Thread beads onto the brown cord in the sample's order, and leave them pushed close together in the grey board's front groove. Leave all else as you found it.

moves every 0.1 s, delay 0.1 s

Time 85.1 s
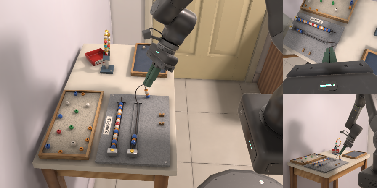C541 R505647428457585470459512591001e556511419

R498501499504508482500
R497501499504507483500
R498502499504507483500
R499503499505507482500
R499504499505507482500
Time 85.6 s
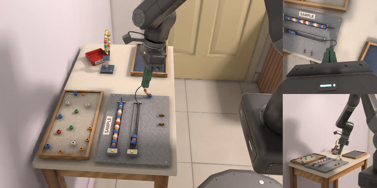C541 R503648428484597480476516596001e551511409

R499504499506507483500
R499504499506506483500
R499504499506505483500
R500505499506505482500
R500505499507505482500
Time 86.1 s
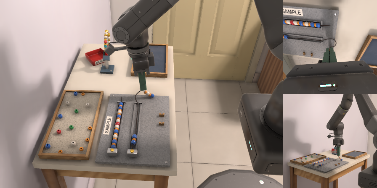C541 R502650428514599490492511599001e541516404

R500505499507504483500
R500506499507504483500
R500506499506503483500
R500506500504501482500
R501506500501500481500
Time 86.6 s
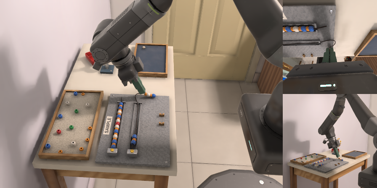C541 R502653428545589499500501600001e528527402

R501506500500500481500
R501504500501500481500
R501500501502496483500
R500496503503492485500
R500493506504489486500
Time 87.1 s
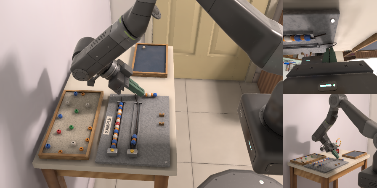C541 R502655428572569503496499600001e516544401

R500491507504487487500
R500490507504486487500
R501490507505486487500
R502491508505486487500
R502490509504486488500
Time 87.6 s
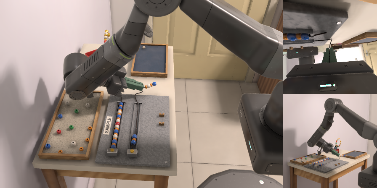C541 R501650432583549527472495596001e510552396

R503490509504486488500
R503490509505486487500
R503490509505486487500
R504490509504487488500
R504492507504490490500
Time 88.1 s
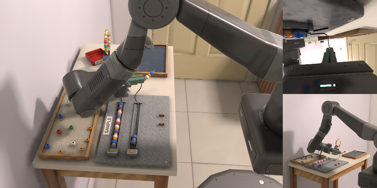C541 R502645437582526551448497585001e508557391

R503494505503493493500
R501497503501496496500
R501498501
hold
hold
hold
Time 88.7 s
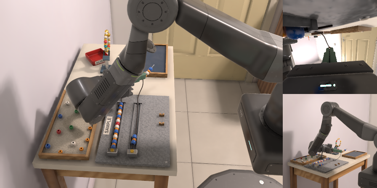C541 R503643439579517559440500580001e507558390

hold
R502499500
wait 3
R501502499499502503500
R502505498497505506500
R503508496495510510500
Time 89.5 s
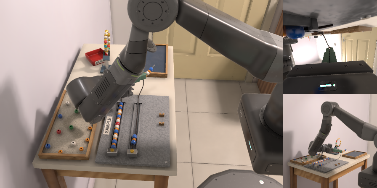C541 R503644439579519558441500581001e507558390

R505511495493513513500
R506513495492515516500
R506513494492516517500
R506512491492516516500
R506510488493516516500
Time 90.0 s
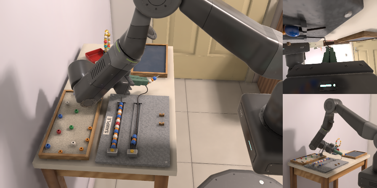C541 R506650436582544535462498592001e511552396

R505509483495516515500
R504507480497516513500
R503505482498513510500
R502504486498510508500
R502504492499506506500
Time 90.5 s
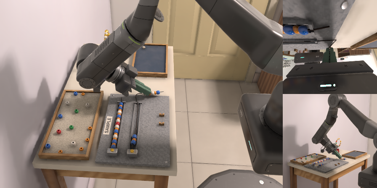C541 R507654428575566509489499599001e516543399

R502504497500504504510
R502503499500502502508
hold
hold
hold
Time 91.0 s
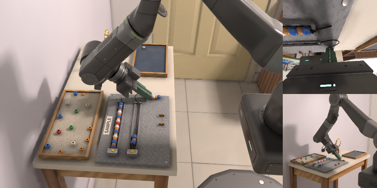C541 R508656426571571503496500600011e517541400

hold
hold
hold
R501491500500500502500
R501484500499500504500
